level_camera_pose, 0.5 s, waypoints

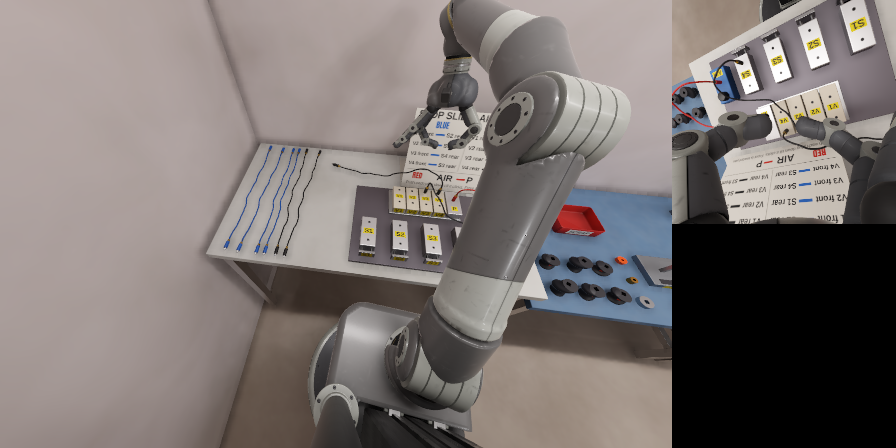R 301 414 524, 8 91 -41, -83 29 48, 23, tips 0 -24 157, 30 122 159, 0 22 160, -30 122 159. Base. Head 13 57. Camera 1546, 0 84 54, 100 0 0
R575603381508591459417529548023t500500500i500500500m500500500r500500500 B500500500 E500500

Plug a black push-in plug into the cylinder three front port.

R547629396470590468452515587023i500503497r500503497
